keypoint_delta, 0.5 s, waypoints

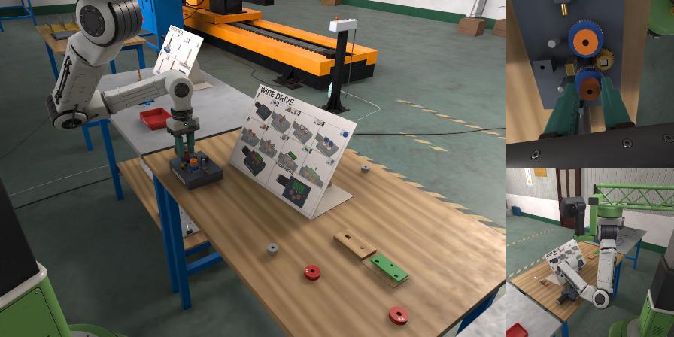R -226 608 1105, 0 100 0, -77 0 -64, 29. Base. Camera 695, 0 52 85, 100 0 0

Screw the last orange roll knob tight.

R500505499477499485524499520 B500500500
